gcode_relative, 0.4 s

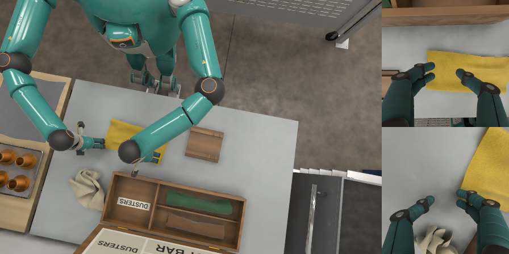R 570 -66 882, -1 0 -100, -30 95 1, 42, tips 0 -30 146, 12 29 147, -12 29 147. L 562 176 930, 0 1 -100, -7 -100 -1, 40, tips 0 29 146, 12 -28 147, -12 -28 147. Base. Camera 558 356 1804, -16 -3 -99, -20 98 0

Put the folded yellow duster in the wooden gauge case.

T1 G91 G1 X-14.5 Y0.8 Z23.0 A0.1 B-0.1 C-3.7 S41.7
T2 G91 G1 X-2.4 Y-11.0 Z-4.8 A0.0 B0.0 C0.0 S40.1
